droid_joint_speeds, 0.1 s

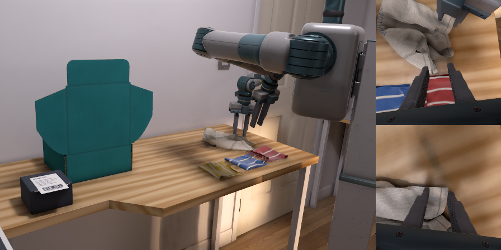R joints 78 64 -109 124 -114 67 120, 448 -337 21, 3 2 -100, -81 -59 -4, 37. L joints 92 -20 -107 111 -111 77 114, 338 -238 127, 24 -14 -96, -38 -92 4, 38. Torso joints 787. Base. Camera -129 1293 547, 45 -85 -27, -87 -48 6

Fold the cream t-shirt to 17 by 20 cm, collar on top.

[-0.05, -0.02, 0.00, -0.03, -0.03, -0.02, 0.01, 0.71, 0.00, 0.00, 0.00, -0.01, 0.00, 0.00, -0.01, 0.70, 0.000, 0.000, 0.000, 0.00]
